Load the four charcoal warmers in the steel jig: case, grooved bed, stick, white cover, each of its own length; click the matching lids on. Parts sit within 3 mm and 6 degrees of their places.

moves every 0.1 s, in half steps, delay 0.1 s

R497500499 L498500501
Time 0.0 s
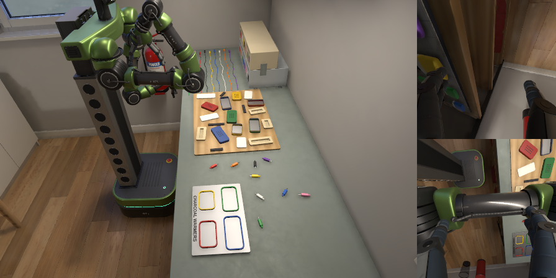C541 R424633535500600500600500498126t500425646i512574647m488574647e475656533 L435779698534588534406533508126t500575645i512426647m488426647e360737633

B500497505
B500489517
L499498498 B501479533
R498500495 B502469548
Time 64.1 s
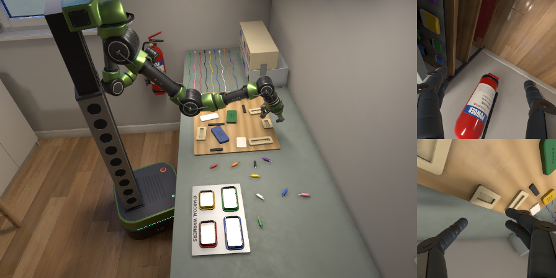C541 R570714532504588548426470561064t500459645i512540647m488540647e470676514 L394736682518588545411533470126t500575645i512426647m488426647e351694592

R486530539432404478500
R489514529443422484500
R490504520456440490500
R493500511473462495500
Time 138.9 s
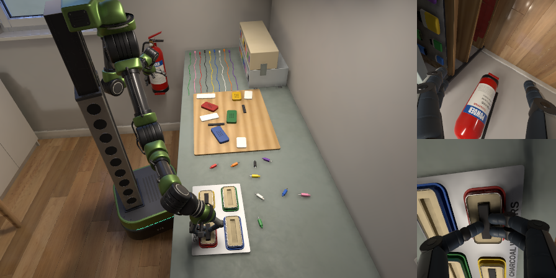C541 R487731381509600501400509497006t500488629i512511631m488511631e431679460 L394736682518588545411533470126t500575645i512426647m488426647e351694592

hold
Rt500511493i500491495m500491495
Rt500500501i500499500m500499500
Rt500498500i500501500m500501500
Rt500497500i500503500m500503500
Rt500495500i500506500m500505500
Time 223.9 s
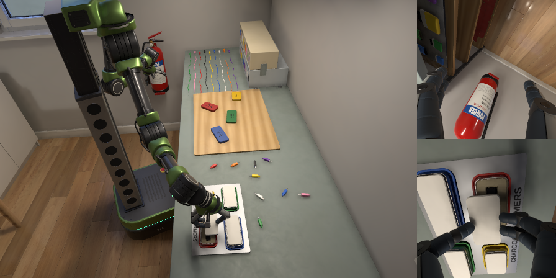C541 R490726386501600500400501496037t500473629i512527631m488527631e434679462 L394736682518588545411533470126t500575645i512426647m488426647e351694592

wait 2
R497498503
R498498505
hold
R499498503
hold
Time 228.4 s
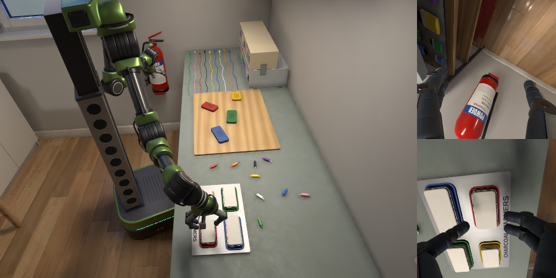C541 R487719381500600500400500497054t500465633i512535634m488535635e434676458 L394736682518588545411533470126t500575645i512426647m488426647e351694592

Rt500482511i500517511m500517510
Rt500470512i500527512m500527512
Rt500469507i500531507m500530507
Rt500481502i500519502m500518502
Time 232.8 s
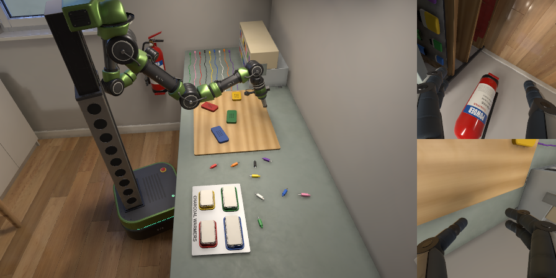C541 R564711569526580554481449584065t500458645i512540646m488540646e466677529 L394736682518588545411533470126t500575645i512426647m488426647e351694592

R407512653449378478500
R399524645445374477500
R396538631441376479500
R400544613439384479500
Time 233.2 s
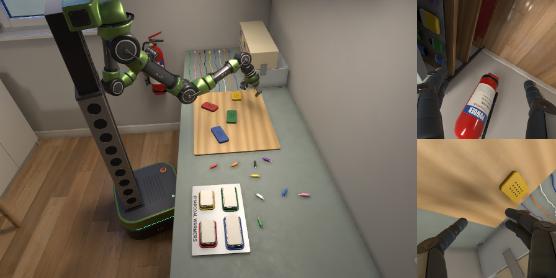C541 R549714594503592539425476561065t500458645i512540646m488540646e462677540 L394736682518588545411533470126t500575645i512426647m488426647e351694592

R407542591442396481500
R423530568450414486500
R440518547460436489500
R463506526476460494500
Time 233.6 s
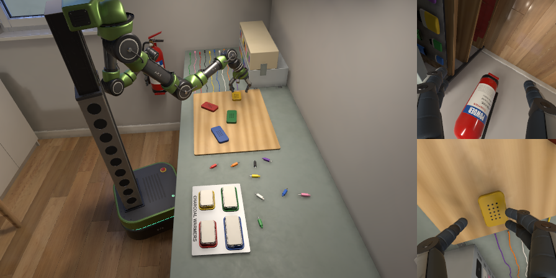C541 R535720608498600508401497514065t500458645i512540646m488540646e454678550 L394736682518588544411533470126t500575645i512426647m488426647e351694592

hold
hold
hold
R499498498500500500500
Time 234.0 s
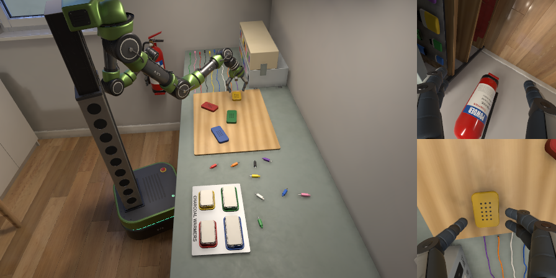C541 R532721610500600500400500502065t500458645i512540646m488540646e451678552 L394736682518588544411533470126t500575645i512426647m488426647e351694592

hold
R497510499
R499530498
R499546496
R499550496
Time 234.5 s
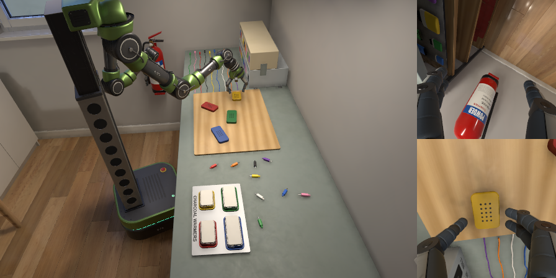C541 R532723610500600500400500502065t500458645i512540646m488540646e451678552 L394736682518588544411533470126t500575645i512426647m488426647e351694592

R499542498
R499530498
R499518498
hold
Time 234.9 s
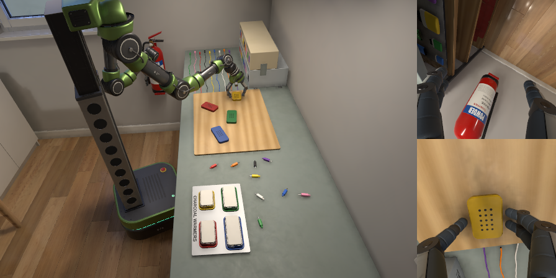C541 R532730610500600500400500502065t500458645i512540646m488540646e451679552 L394736682518588544411533470126t500575645i512426647m488426647e351694592

hold
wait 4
R499498496
hold
hold
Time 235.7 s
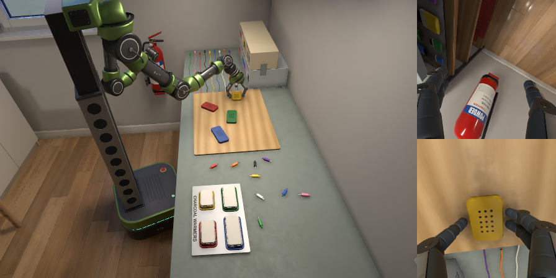C541 R532731610500600500400500502065t500458645i512540646m488540646e451679552 L394736682518588544411533470126t500575645i512426647m488426647e351694592

hold
Rt500504500i500496500m500496500
Rt500510500i500495500m500495500
Rt500505500
Rt500505500i500495500m500495500
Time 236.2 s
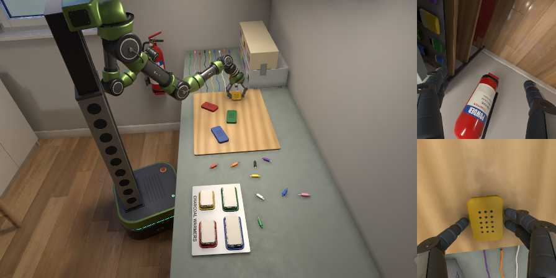C541 R532731610500600500400500502056t500464646i512537646m488537646e451679551 L394736682518588544411533470126t500575645i512426647m488426647e351694592

Rt500501500i500499500m500499500
Rt500514497i500490499m500491499
Rt500527492i500481496m500481496
Rt500535487i500473493m500473493
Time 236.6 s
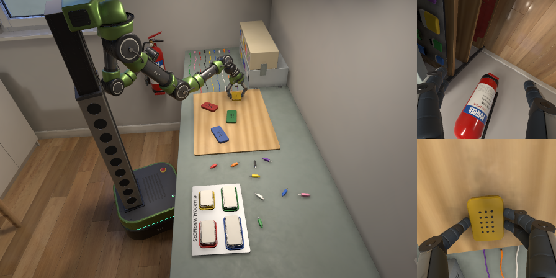C541 R532731610500600500400500502052t500466645i512535646m488535646e451679551 L394736682518588544411533470126t500575645i512426647m488426647e351694592

hold
R497496499i500471492m500471492
R497492499
R497484499
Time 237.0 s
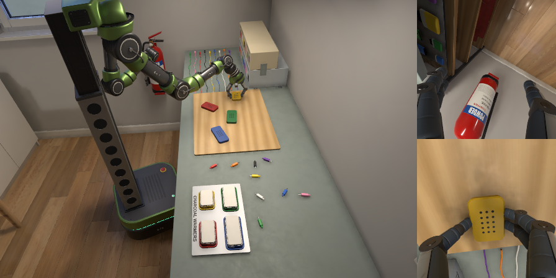C541 R532731610500600500400500502050t500468644i512535646m488535646e451679551 L394736682518588544411533470126t500575645i512426647m488426647e351694592

R499474498
R505460492507510502500
R515448484516522503500
R530436466530546506500
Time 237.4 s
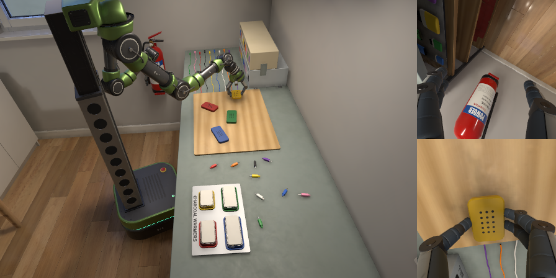C541 R532727609500600502400500504050t500468644i512535646m488535646e451679551 L394736682518588544411533470126t500575645i512426647m488426647e351694592

R546430449544568510500
R560434425554592514500
R568444407562608518500
R574458388563618520500
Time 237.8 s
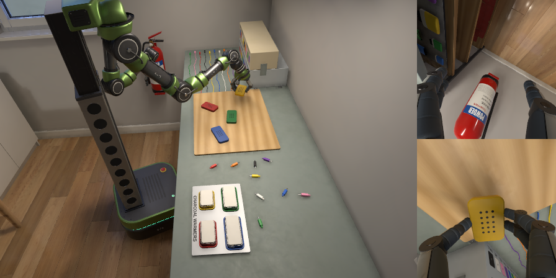C541 R540716602500597526409489541050t500468644i512535646m488535646e454679547 L394736682518588544411533470126t500575645i512426647m488426647e351694592

R574470375561624521500
R573480361556626520500
R567486350552628520500
R562492341547626519500
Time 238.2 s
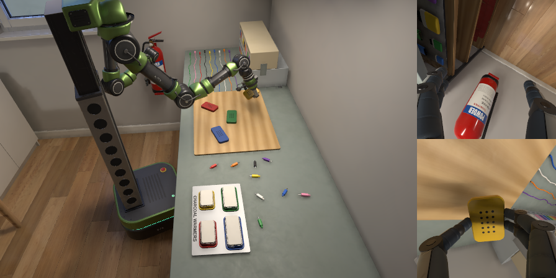C541 R554711580521582553464456582050t500468644i512535646m488535646e459681533 L394736682518588545411533470126t500575645i512426647m488426647e351694592

R553498336543622519500
R546500332538618516500
R536500330535614513500
R527502328532610512500
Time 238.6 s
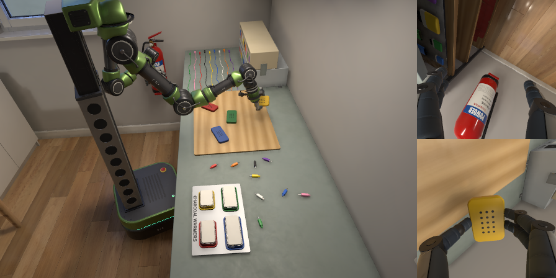C541 R562711557545574550517438577050t500468644i512535646m488535646e459683525 L394736682518588545411533470126t500575645i512426647m488426647e351694592

R518502327531608510500
R512500328528604507500
R504498328527602505500
R496498329527600503500
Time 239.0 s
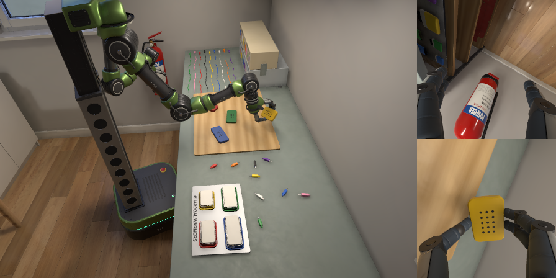C541 R566711528565570528557430542050t500468644i512535646m488535646e457684517 L394736682518588545411533470126t500575645i512426647m488426647e351694592

R487498330526600501500
R479498331525600499500
R471498332525598497500
R461498333525598497500
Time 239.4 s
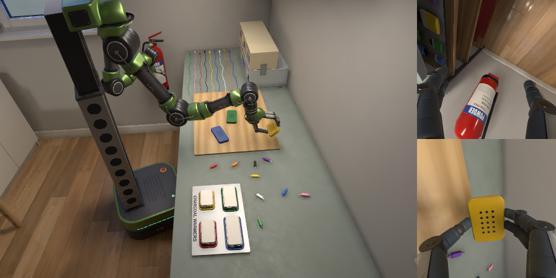C541 R565711500573569499568427495050t500468644i512535646m488535646e455686509 L394736682518588545411533470126t500575645i512426647m488426647e351694592

R453496334526598495500
R443494338527600492500
R434494341529602492500
R423494347530604489500
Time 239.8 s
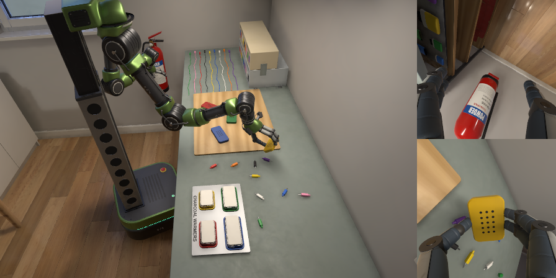C541 R556711470564569467547431446050t500468644i512535646m488535646e450688501 L394736682518588545411533470126t500575645i512426647m488426647e351694592

R416494352532606488500
R404494358534608488500
R395494364536610487500
R382498375541614485500
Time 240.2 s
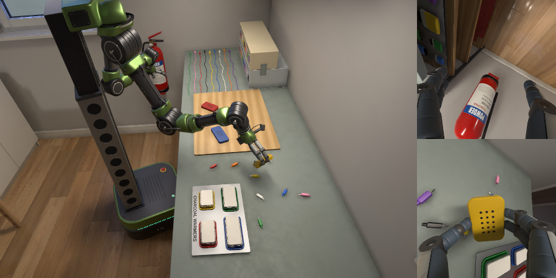C541 R544710448546573450508440420050t500468644i512535646m488535646e446689497 L394736682518588545411533470126t500575645i512426647m488426647e351694592

R373500384545618484500
R364506400551622483500
R357514416556624484500
R354530438562624484500
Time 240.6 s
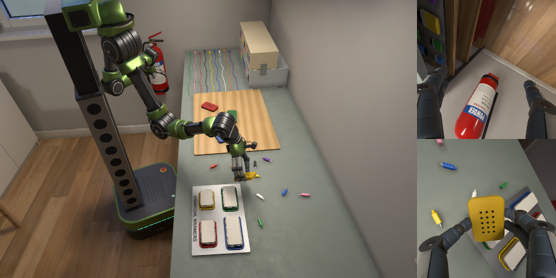C541 R523711430518584449449463422050t500468644i512535646m488535646e440690492 L394736682518588545411533470126t500575645i512426647m488426647e351694592

R357544456567622484500
R370556477567614486500
R386558490562600488500
R409544501552580490500
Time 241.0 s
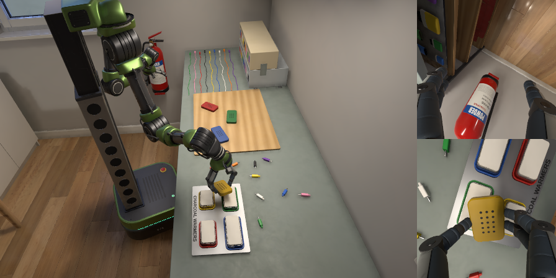C541 R498720423499598481405493469050t500468644i512535646m488535646e429693489 L394736682518588545411533470126t500575645i512426647m488426647e351694592

R432526507540562492500
R458510509526538495500
hold
hold
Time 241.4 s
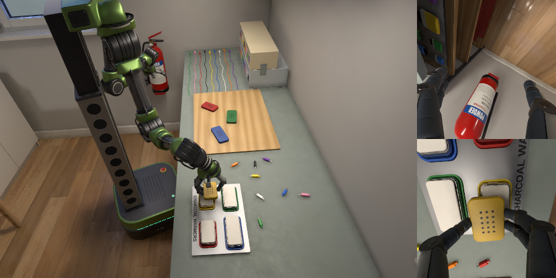C541 R490723424500600500400500495050t500468644i512535646m488535646e425694490 L394736682518588545411533470126t500575645i512426647m488426647e351694592

R496498501503502501500
R498498501
hold
hold
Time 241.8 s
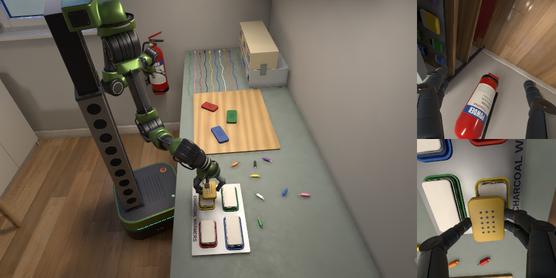C541 R490723424500600501400500496050t500468644i512535646m488535646e425694490 L394736682518588545411533470126t500575645i512426647m488426647e351694592

R491500486
R482504475499500503500
R478508468499500504500
R479512471
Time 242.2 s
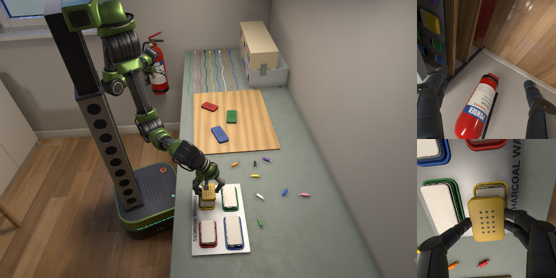C541 R488724422499600501400499496050t500468644i512535646m488535646e425693489 L394736682518588545411533470126t500575645i512426647m488426647e351694592

R485514482t500532489
R491516493
R496514499
R498514501
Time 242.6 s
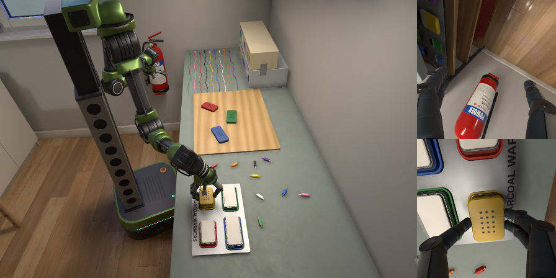C541 R486726419498600501400498496050t500468644i512535646m488535646e425693488 L394736682518588545411533470126t500575645i512426647m488426647e351694592

R498510501
R498508501
hold
hold
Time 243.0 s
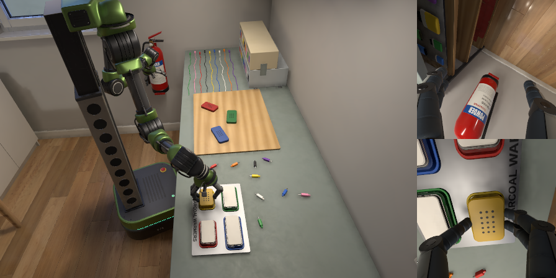C541 R486728419498600501400498496050t500468644i512535646m488535646e425693488 L394736682518588545411533470126t500575645i512426647m488426647e351694592

hold
R499506503
R499514503
R499522503
R498528501
R498532501
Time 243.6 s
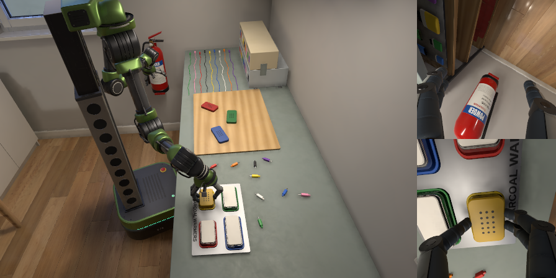C541 R486729419498600500400498496050t500468644i512535646m488535646e425693488 L394736682518588545411533470126t500575645i512426647m488426647e351694592

R498536501501500502500t500533487i500472493m500472493
hold
hold
R498524501
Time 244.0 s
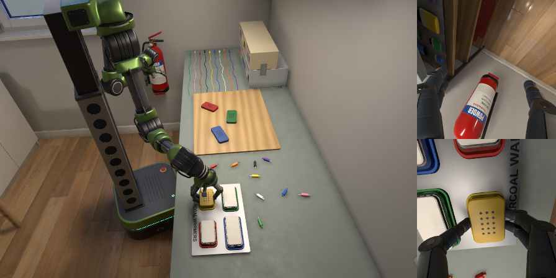C541 R486729419498600499400498496050t500468644i512535646m488535646e425693488 L393736682518588544411533470126t500575645i512426647m488426647e351694592

R498516501
R498510501
R498504501
hold
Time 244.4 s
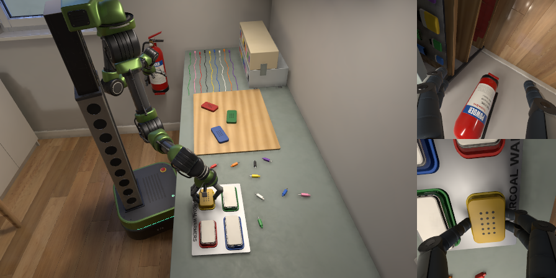C541 R486729419497600500400497496050t500468644i512536646m488535646e425693488 L394736682518588544411533470126t500575645i512426647m488426647e351694592

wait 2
R496502501t500525493i500478496m500478496
R498500501t500509498i500492499m500492499
R498498501t500499500i500501500m500501500
R498498501t500498500i500502500m500502500
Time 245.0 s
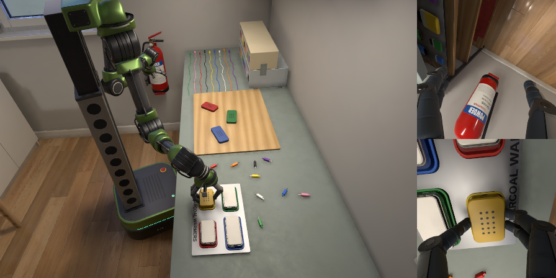C541 R486729419497600500400497496053t500467644i512537646m488537646e425693488 L394736682518588545411533470126t500575645i512426647m488426647e351694592

Rt500498500i500503500m500503500
R498496501t500497500i500504500m500504500
R498492501t500497500
R497484503i500501500m500501500
R499472515500498500500t500496501
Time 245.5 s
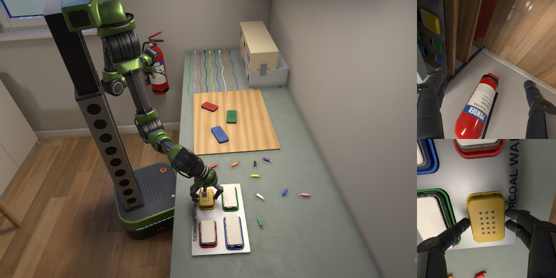C541 R486729419497600500400497496060t500463644i512540646m488540646e425693488 L394736682518588545411533470126t500575645i512426647m488426647e351694592

R500462534500496500500
R500456570500490500500t500497501
R500456604499484498500
R501462638499478498500
